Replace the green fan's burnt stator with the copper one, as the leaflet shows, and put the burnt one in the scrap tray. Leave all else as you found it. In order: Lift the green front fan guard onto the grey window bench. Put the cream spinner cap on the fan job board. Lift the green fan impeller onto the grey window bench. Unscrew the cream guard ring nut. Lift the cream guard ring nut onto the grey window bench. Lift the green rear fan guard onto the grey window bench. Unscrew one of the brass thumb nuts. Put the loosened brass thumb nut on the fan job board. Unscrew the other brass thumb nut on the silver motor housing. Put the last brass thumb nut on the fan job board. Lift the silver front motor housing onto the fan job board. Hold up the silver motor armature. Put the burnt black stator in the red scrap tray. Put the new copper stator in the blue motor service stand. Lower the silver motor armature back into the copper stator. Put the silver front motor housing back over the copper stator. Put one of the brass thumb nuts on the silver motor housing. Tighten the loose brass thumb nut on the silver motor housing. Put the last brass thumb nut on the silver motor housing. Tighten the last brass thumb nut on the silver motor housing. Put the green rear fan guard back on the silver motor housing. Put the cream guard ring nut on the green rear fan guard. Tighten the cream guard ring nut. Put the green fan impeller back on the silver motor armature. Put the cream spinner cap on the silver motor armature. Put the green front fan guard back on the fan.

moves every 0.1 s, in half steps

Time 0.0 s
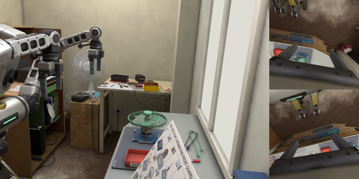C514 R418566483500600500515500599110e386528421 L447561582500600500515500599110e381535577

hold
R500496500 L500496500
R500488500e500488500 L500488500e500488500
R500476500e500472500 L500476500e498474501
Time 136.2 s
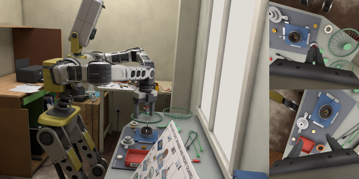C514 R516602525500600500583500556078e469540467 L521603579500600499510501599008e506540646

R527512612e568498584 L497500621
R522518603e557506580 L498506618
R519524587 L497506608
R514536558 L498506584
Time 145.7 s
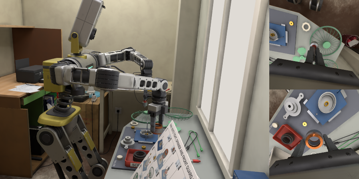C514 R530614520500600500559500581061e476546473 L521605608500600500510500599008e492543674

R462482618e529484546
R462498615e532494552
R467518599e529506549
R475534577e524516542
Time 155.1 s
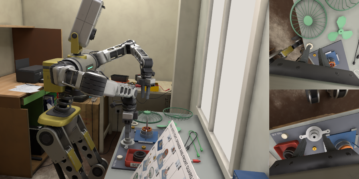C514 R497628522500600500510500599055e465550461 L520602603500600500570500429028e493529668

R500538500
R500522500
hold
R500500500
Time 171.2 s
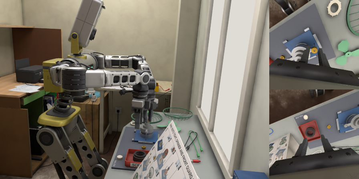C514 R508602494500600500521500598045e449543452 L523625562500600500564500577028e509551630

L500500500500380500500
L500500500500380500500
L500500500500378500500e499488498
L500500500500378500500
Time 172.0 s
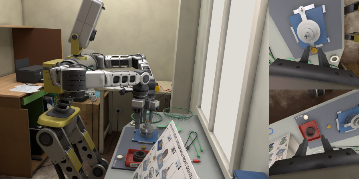C514 R508602494500600500521500598045e449544452 L523625562500600500411500546028e508549629

L500500500500380500500
L500500500502380499500
L500500500502380499500
L500500500500380500500
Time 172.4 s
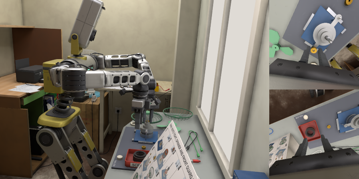C514 R508602494500600500521500598045e449544452 L523625562500600501408500460028e508548629

L500500500499378498500
L500500500500378500500e499484496
L500500500500380500500
L500500500500380500500
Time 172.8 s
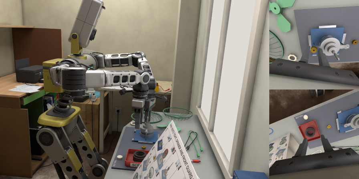C514 R508602494500600500521500598045e449543452 L523625562500600500473500404028e508545628

L500502500500380500500
L500500500500380500500
L500500500500378500500
L500500500500378500500
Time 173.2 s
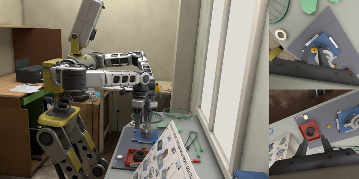C514 R508602494500600500521500598045e449543452 L523625562500600500558500419028e508544627

L500500500500388500500
L500500500500430500500
L500500500500474500500
hold
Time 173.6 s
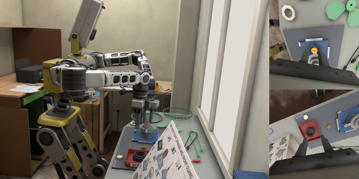C514 R508602494500600500521500598045e449543452 L523625562500600500592500460028e508543627

hold
L500500500500516500486
L500500500500536500500
L498500501500572500500
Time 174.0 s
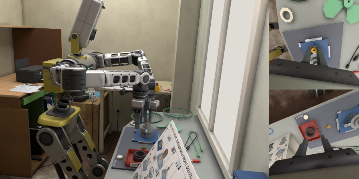C514 R508602494500600500521500598045e449543452 L523625562500600500586500449019e508543627

L498500501500602500500
L500500500500618500500e502506499
L500500500500622500500
L500500500500622500500
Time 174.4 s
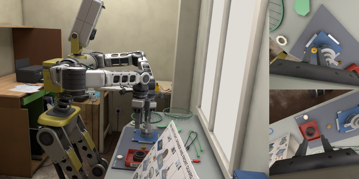C514 R508602494500600500521500598045e449543452 L523625562500600500522500402019e508545628

L500500500500620500500
L500500500500620500500
L499500498500622500500
L500500497500622500500
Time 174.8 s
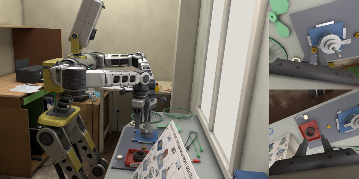C514 R508602494500600500521500598045e449543452 L523625562500600500438500422019e508547629

L500500497500620500500
L500500497500620500500e500502500
L499500498500622500500
L497500497500622500500
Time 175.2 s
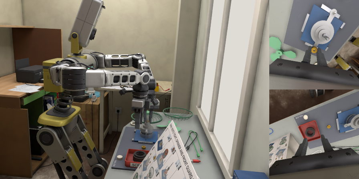C514 R508602494500600500521500598045e449543452 L523625562500600501400500499019e508548629

L497500497498622501500
R500500500 L497500497498622501500
L497500497498622501500
L497500497500622500500
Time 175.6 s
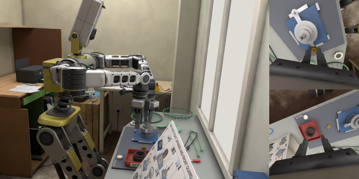C514 R508602494500600500521500598045e449543452 L523625562500600500437500577019e509550630

L496500498500620500500e500500497
L496500498501620502500
L496500498501622502500
L496500498501622502500
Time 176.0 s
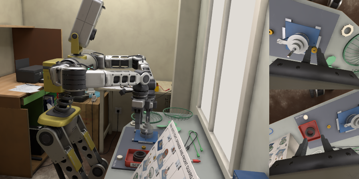C514 R508602494500600500521500598045e449543452 L523625562501600500521500598019e509550630

L497500500501622502500
L497500500501622502500
L497500500501612502500
L497500500501572502500e500498497
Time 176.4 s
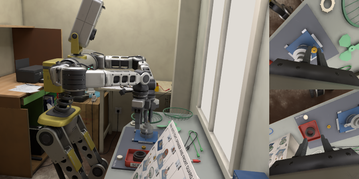C514 R508602494500600500521500598045e449543452 L523625562500600500588500547019e509552630

hold
hold
hold
L497500500500484500510
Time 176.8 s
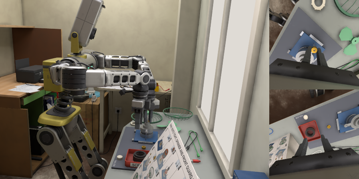C514 R508603494500600500521500598045e449542452 L523625562500600500593500536019e509551630

L497500500500464500500
L498500501500428500500
L501500502500396500500
Re501500502 L501500502500382500500e499492498
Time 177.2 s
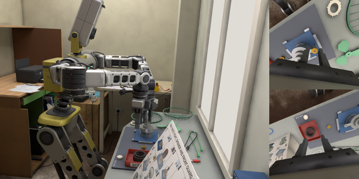C514 R508602494500600500521500598045e449542452 L523625562500600500565500576029e509551630

L500500500500380500500
L500500500500380500500
L500498500500378500500
L500500500500378500500
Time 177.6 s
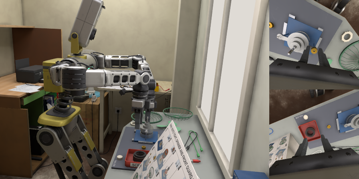C514 R508602494500600500521500598045e449542452 L523625562500600501482499598029e509550629

L500500500499380498500
L500500500499380498500e500492497
L500500500500380500500
L500500500500380500500
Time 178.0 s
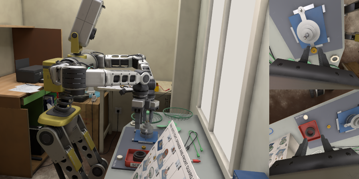C514 R508602494500600500521500598045e449542452 L523625562500600500412500548029e509549629

L500502500500378500500
L500500500500378500500e499488496
L500500500500380500500
L500498500500380500500
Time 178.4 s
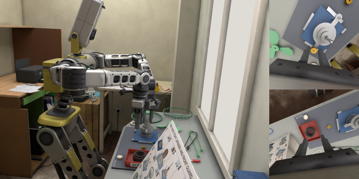C514 R508603494500600500521500598045e449543452 L523625562500600500408500461029e508547629

L500498500499380498500
L500500500499378498500
L500500500500378500500
L500500500501380502500
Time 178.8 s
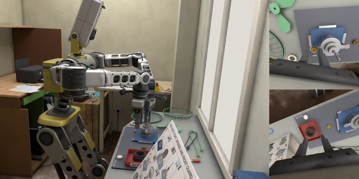C514 R508602494500600500521500598045e449542452 L523625562500600500473500404029e508546629

L500500500500380500500e499488493
L500500500500380500500
L500500500500380500500
L500502500500378500500
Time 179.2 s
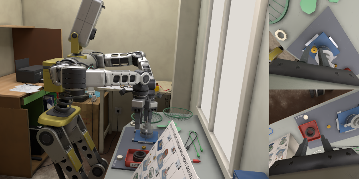C514 R508602494500600500521500598045e449542452 L523625562500600500557500418029e508544628

L500500500500386500500
L500500500500428500500
hold
hold
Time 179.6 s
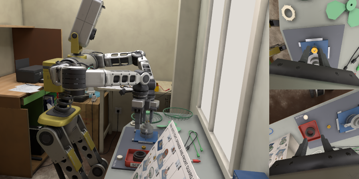C514 R508602494500600500521500598045e449542452 L523625562500600500592500460029e508543627

hold
L500498500500516500485
L500498500500536500500
L499498498500572500500
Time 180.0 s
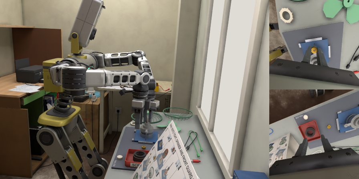C514 R508602494500600500521500598045e449542452 L523625562500600500586500449019e508544627

L499498498500602500500
L499498498501618502500e500504500
L500498500500620500500
L500500500500620500500
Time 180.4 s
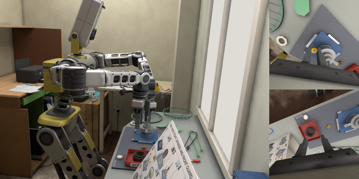C514 R508602494500600500521500598045e449542452 L523625562500600500522500402019e508545628

L499500498500622500500
L499500498500622500500
L499500498500622500500
L499500498500620500500
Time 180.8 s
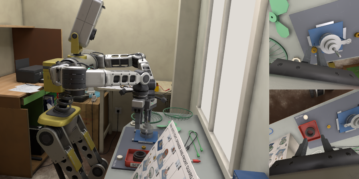C514 R508602494500600500521500598045e449542452 L523625562500600500437500422019e508547629

L499500498500620500500e500502500
L499500498500622500500
L499500498500622500500
L499500498500622500500
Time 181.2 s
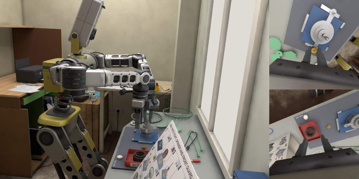C514 R508602494500600500521500598045e449542452 L523625562500600500400500500019e508548629

L497500497500622500500
L497500497501620502500
L497500497501620502500
L497500497500622503500
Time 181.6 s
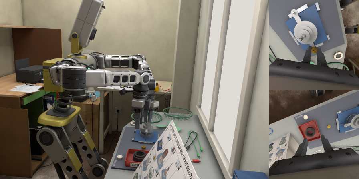C514 R508602494500600500521500598045e449542452 L523625562501600501437500577019e509550629

L497500497498622501500e500500500
L497500497500622500500
L499500498500622500500
L497500500501620502500
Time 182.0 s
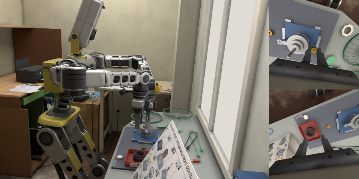C514 R508602494500600500521500598045e449543452 L523625562501600500521500598019e509550630

L497500500501620502500
L497500500501622502500
L497500500500614500500
L497500500500572500500
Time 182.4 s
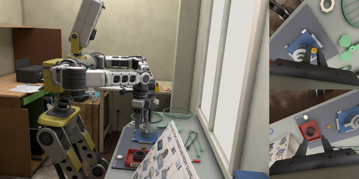C514 R508602494500600500521500598045e449543452 L523625562501600500589500546019e509552630

hold
L497500500501504502500
hold
hold
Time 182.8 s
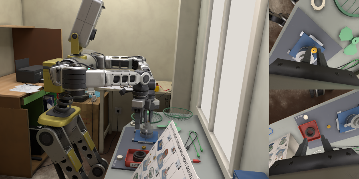C514 R508602494500600500521500598045e449543452 L523625562500600500593500536019e509552630

L497500500500484500510
L497500500500464500509e500494497
L500500500500430500500
L503500500498402501500
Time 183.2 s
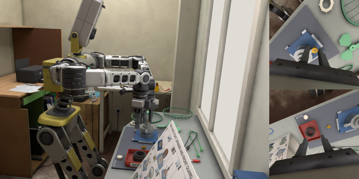C514 R508602494500600500521500598045e449542452 L523625562501600500580499560028e509551630

L501502502498390501500
L500500500500388500500e499490498
L500500500500388500500
L500498500500388500500
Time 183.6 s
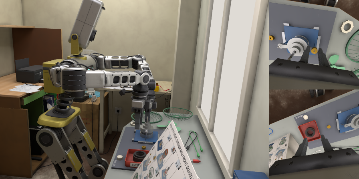C514 R508603494500600500521500598045e449544452 L523626562500600500511500599028e508550629

L500498500500388500500
L498502501500388500500
L500500500500388500500
L500500500500388500500
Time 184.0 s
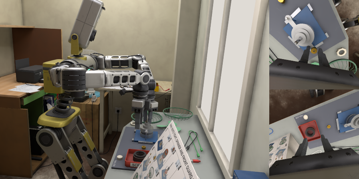C514 R508602494500600500521500598045e449543452 L523625562500600500434500575028e508550629

L500500500500388500500
L500500500500386500500
L500500500500386500500
L500500500500388500500
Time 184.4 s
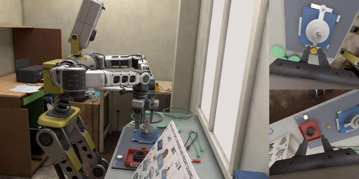C514 R508602494500600500521500598045e449543452 L523625562500600500400500502028e508549629

L500500500500388500500e500490497
L500500500500388500500
L500500500500388500500
L500502500500388500500
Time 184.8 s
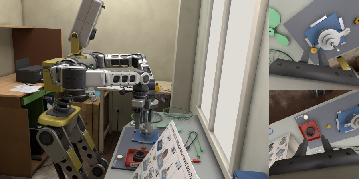C514 R508603494500600500521500598045e449542452 L523625562499600500431500428028e508548629

L502498499502388499500
L500500500502388499500
L500500500500388500500e499488496
L500500500500394500500
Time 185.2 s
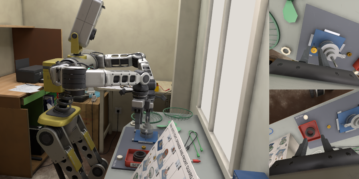C514 R508602494500600500521500598045e449542452 L523625562500600500507500400028e508546628

L500500500500434500500
L500500500500476500500
L498500501500496500500
hold
